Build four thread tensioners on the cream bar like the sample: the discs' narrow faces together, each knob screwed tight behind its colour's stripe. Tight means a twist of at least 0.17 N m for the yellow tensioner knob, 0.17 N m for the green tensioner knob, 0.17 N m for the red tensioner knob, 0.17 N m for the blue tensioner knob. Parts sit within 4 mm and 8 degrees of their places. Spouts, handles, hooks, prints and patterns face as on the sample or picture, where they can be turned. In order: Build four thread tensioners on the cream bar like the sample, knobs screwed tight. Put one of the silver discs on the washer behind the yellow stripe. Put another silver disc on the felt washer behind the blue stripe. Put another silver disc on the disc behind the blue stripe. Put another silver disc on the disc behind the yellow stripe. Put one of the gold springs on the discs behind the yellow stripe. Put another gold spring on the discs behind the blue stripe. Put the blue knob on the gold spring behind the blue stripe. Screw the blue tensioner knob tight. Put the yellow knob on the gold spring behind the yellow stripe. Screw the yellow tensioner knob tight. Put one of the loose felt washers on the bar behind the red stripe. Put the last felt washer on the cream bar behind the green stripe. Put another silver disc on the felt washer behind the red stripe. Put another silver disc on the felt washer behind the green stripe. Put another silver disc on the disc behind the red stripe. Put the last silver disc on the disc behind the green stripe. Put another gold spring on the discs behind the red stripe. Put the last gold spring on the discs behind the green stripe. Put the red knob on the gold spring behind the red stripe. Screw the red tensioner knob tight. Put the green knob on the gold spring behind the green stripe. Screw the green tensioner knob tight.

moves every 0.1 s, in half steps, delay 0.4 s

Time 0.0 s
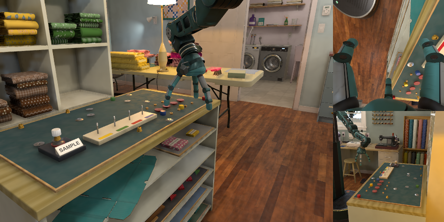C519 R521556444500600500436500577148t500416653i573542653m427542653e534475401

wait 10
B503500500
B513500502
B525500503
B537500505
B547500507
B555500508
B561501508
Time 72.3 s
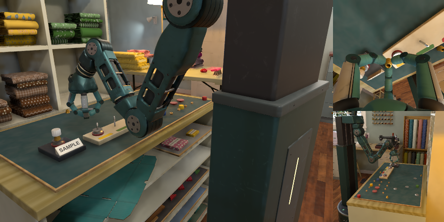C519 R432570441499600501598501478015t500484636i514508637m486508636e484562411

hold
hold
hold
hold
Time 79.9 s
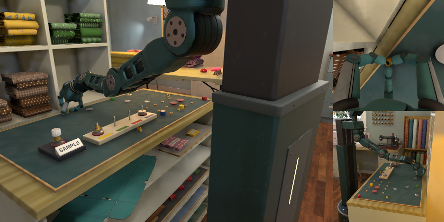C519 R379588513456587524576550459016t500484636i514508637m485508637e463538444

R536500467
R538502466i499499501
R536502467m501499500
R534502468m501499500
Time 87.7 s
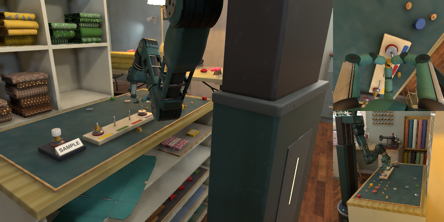C519 R471571490500600500569500427015t500484636i513508636m486508636e500558431

R500500500
hold
hold
R500502500
R500506500
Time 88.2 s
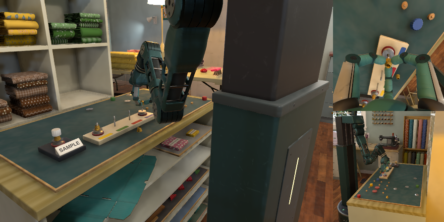C519 R473574490500600500568500427015t500484636i513508636m486508636e501559429

R500510500
R500512500
R500516500
R500522500
R500522500
R500518500t500508495i489493492m511493492
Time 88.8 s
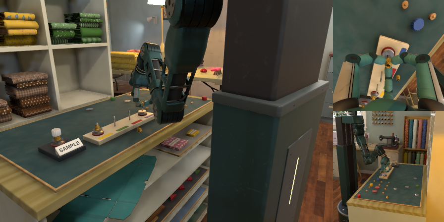C519 R473576490500600500568500427015t500484636i513508636m486508636e501559429

R500512500t500503498i496498497m504497497
R500506500t500499500i501500500m499500500
R500502500t500498500i501501500m499501500
Rt500497500i502501500m498501500
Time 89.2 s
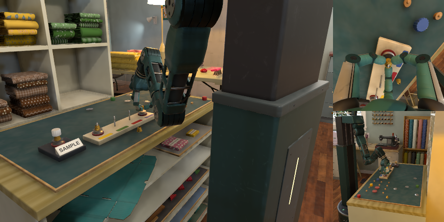C519 R473579490500600500568500427015t500484636i513508636m486508636e502561426

Rt500497500i503502500m497502500
Rt500496500i504502500m496502500
hold
R500498500i503502500
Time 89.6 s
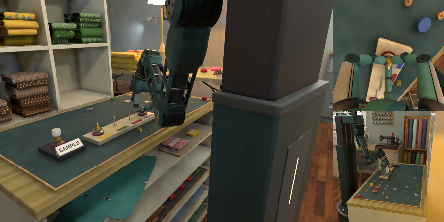C519 R473581490500600500568500427017t500483636i514508636m485508636e502561426

R500484500t500497500i504502500m497502500
R504472502
R513470508500494500500
R523476514500488500500
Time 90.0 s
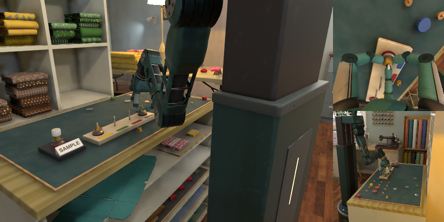C519 R473581490500600500568500427025t500479636i518510636m482510636e502561426

R533484517500484500500
R539490523500480500500
R541496523500478500500
R541498523500478500500
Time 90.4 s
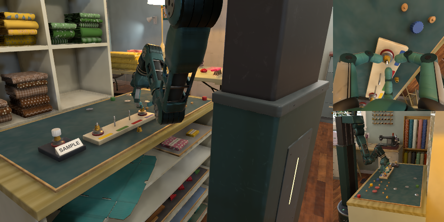C519 R475576491500600500570500429031t500476636i521512636m479512636e502560428

R541502523498478501500
R541506523498480501500
R540510522500480500500
R536518519502480499500
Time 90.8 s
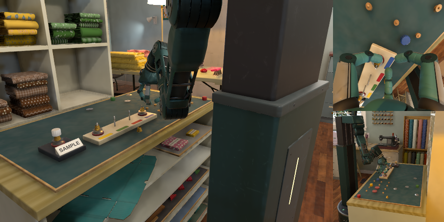C519 R483574496500600500580500440032t500476636i521512636m479512636e506557433

R527532516500486500500
R517542511500492500500
R508538505
R502526499
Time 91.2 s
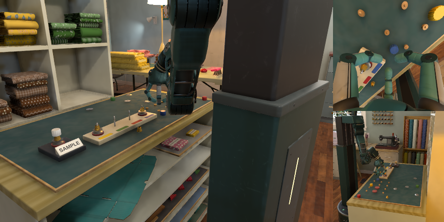C519 R492576501500600500589500454032t500476636i521512636m479512636e511555437

R499514498
hold
hold
hold
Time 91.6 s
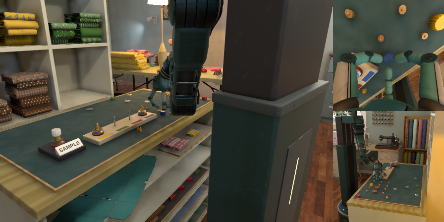C519 R496584503500600500591500459032t500476636i521512636m479512636e514556437

hold
R500510500
R500520500
R499522498
R499518498t500504500i498499500m502499500
R500514500t500506500i496498500m504498500
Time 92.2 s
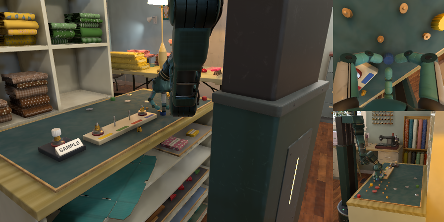C519 R495585502500600500591500458032t500476636i521512636m479512636e513556436

hold
R500502500t500504500i496498500m504498500
Rt500498500i496498500m500500501
Rt500499499i498499498m502499498
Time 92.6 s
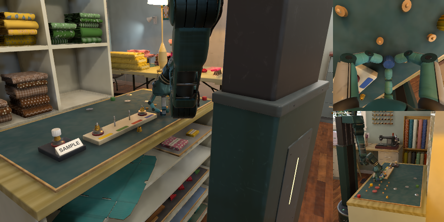C519 R495589502500600500591500458031t500477636i521512636m479512636e513557434

Rt500502498i496498497m505497497
Rt500504498i495497496m506496496
Rt500502499i496498498m504498498
Rt500502499
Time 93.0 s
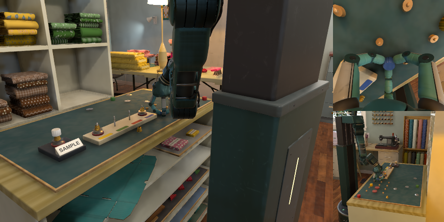C519 R495590502500600500591500458023t500481636i518510637m482510637e513558434

R500490500e500488500
R500472500m504498498e500472500
R500458500e501460502
R502454499e501458502
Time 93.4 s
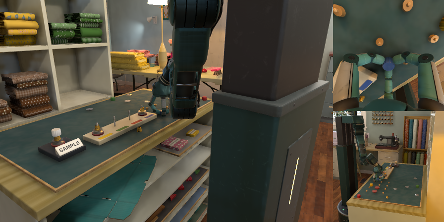C519 R495590502500600500591500458022t500481635i517510636m483510636e513558434

R500456500e501458502
R500468500i495497497e501462497
R500484500t500503498m505498497e501478497
hold
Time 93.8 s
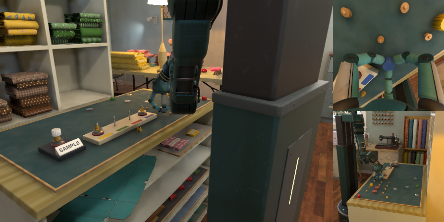C519 R495585502500600500591500458022t500481635i517510636m483510636e513552434

hold
hold
Rm505497497
hold
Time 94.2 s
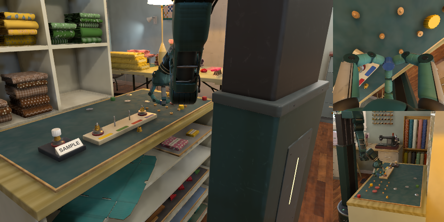C519 R495577502500600500591500458021t500481635i517510636m483510636e514545434

R499494498500498500500m506497497
R499488498m506497497
R493480497500496500500
R488474493500494500500
R478474488500488500500
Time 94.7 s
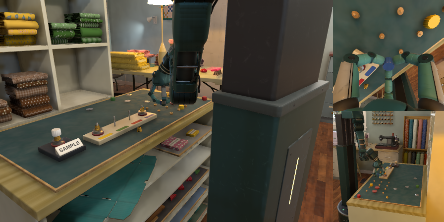C519 R495578502500600500591500458021t500481635i517510636m483510636e514545434

R467476483500480500500
R456482476500472500500
R448490472498466501500
R447496470498466501500
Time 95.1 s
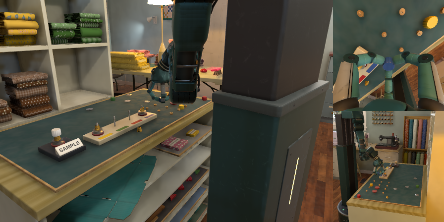C519 R494574502500600500592500461021t500481635i517510636m483510636e513544435

R451500472500468500500
R458504475500472500500
R464506478498476501500
R473508484498482501500
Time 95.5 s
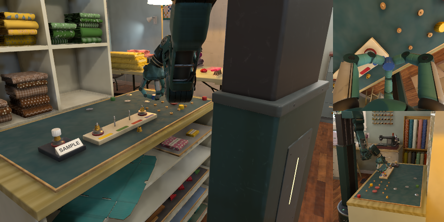C519 R485570497500600500598500481021t500481635i517510636m483510636e509544435

R482512490500488500500
R490514495500494500500
R497514499
hold
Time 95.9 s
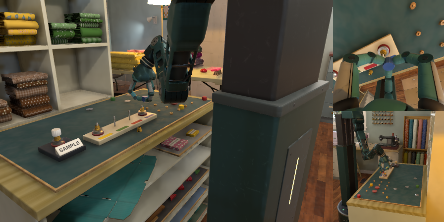C519 R475570491500600500600500502021t500481635i517510636m483510636e505544434

Rm506498497
hold
R500500500m506498497
Rm506498497
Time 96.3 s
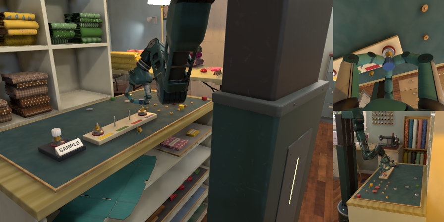C519 R473573490500600500600500508021t500481635i517510636m483510636e504544434

Rm506498497
Rm506498497
Rm506498497
Rm506498497
R500504500m506498497
R500506500m506498497
R500508500500506500500m506498497
R500506500500514500500m506498497
R500506500500520500500m506498497
R500506500500524500500m506498497
